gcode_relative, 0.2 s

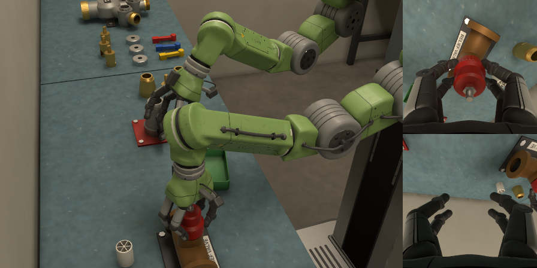R 607 -42 212, 56 10 -82, -18 98 0, 75, tips 18 -45 146, 18 45 146, -18 45 146, -18 -45 146. L 613 197 126, 0 0 -100, 93 36 0, 39, tips 19 27 146, 18 -28 146, -18 -28 146, -18 27 146. Base. Camera 807 832 869, -26 -75 -61, -95 32 1

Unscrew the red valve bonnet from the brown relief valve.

T1 G91 G1 X0.0 Y0.0 Z0.0 A0.0 B0.0 C0.0 S74.9
T2 G91 G1 X0.4 Y0.2 Z0.4 A0.0 B-0.2 C23.6 S24.7
